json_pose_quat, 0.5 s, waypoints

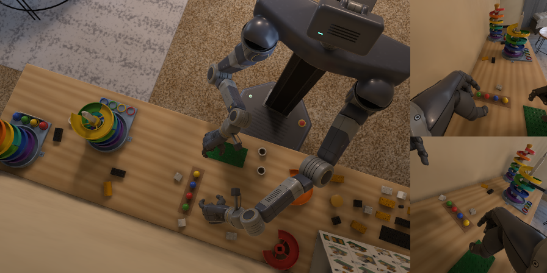R 466 -168 870, 30 24 -92, 62 -79 0, 28, tips 15 17 124, 15 77 126, 6 43 74, -10 40 66, -21 39 60. L 639 -87 977, -35 -30 -89, -70 72 3, 27, tips 15 -17 125, 15 -76 126, 6 -43 74, -10 -40 66, -22 -39 60. Base. Camera 677 -87 2250, -19 -11 -98, -49 87 0
{"right": {"position": [0.466, -0.168, 0.870], "rotation": [0.065, -0.927, -0.319, -0.184], "gripper": 0.028, "thumb": [0.015, 0.017, 0.124], "index": [0.015, 0.077, 0.126], "middle": [0.006, 0.043, 0.074], "ring": [-0.010, 0.040, 0.066], "little": [-0.021, 0.039, 0.060]}, "left": {"position": [0.639, -0.087, 0.977], "rotation": [0.224, 0.368, -0.899, 0.075], "gripper": 0.027, "thumb": [0.015, -0.017, 0.125], "index": [0.015, -0.076, 0.126], "middle": [0.006, -0.043, 0.074], "ring": [-0.010, -0.040, 0.066], "little": [-0.022, -0.039, 0.060]}, "base": [0.000, 0.000, 0.000]}

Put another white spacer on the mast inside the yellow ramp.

{"right": {"position": [0.408, 0.005, 0.813], "rotation": [0.118, -0.859, -0.456, -0.201]}, "left": {"index": [0.015, -0.075, 0.126], "little": [-0.021, -0.039, 0.060]}}
